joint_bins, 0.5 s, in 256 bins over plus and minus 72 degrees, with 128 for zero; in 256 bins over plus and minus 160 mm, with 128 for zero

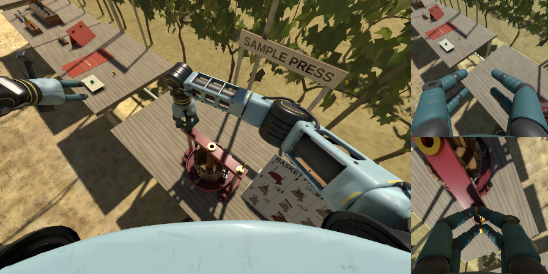R joints 67 -2 -74 62 -118 93 136, 498 58 311, 0 0 -100, -25 97 0, 0, tips 18 -11 130, 19 4 130, -19 11 131, -19 -4 130. L joints 60 97 -63 124 -120 43 -48, 522 400 479, 77 0 -64, 0 -100 0, 40, tips 19 28 131, 19 -28 131, -19 -28 131, -19 28 131. Torso joints 881. Base. Camera 122 -1 825, 52 -3 -86, -5 -100 0

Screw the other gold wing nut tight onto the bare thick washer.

130 128 125 127 131 126 103 1 128 114 136 128 147 143 128 149 145 128 108 143 128 128 128 128 128 128 128 91 128 128 128 128 128 128 128 128 128 128 128 128 128 128 128 128
